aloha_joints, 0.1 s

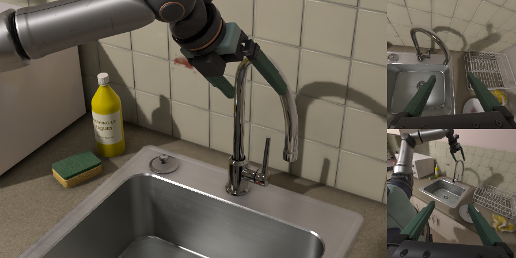R joints 74 47 -3 139 -65 84 26, 248 -92 1319, 29 87 -40, 95 -31 2, 80. L joints -6 128 23 88 109 -71 -116, 492 460 1301, 58 19 -79, 66 -68 32, 78. Torso joints 392. Camera 187 -329 1779, 22 81 -55, 96 -27 -2
[-0.107, 2.229, 0.408, 1.534, 1.895, -1.239, -2.031, 0.97, 1.286, 0.818, -0.057, 2.429, -1.126, 1.458, 0.456, 1.00, 0.392]

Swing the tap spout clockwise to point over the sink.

[-0.300, 2.322, 0.443, 1.343, 1.985, -1.267, -2.017, 0.77, 1.287, 0.816, -0.059, 2.428, -1.127, 1.458, 0.457, 1.00, 0.392]
